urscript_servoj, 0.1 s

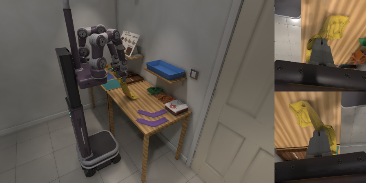R joints -22 7 64 91 28 12 -96, 360 -44 262, 10 14 -99, -100 -1 -10, 3. L joints -19 4 65 93 30 12 -99, 354 65 262, 9 -14 -99, 100 1 9, 2. Torso joints 886. Base. Camera -292 -1295 951, 47 72 -50, 84 -54 2
servoj([-0.3886, 0.1144, 1.1165, 1.5840, 0.4889, 0.2047, -1.6767]) # right
rq_move(246) # right
servoj([-0.3319, 0.0763, 1.1389, 1.6205, 0.5155, 0.2011, -1.7353]) # left
rq_move(249) # left
set_torso([0.886])
set_base([0.000, 0.000, 0.0000])

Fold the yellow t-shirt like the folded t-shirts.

servoj([-0.3796, 0.0738, 1.0120, 1.6683, 0.3976, 0.2381, -1.5938]) # right
rq_move(254) # right
servoj([-0.3210, 0.0483, 1.0224, 1.7039, 0.4239, 0.2399, -1.6527]) # left
rq_move(245) # left
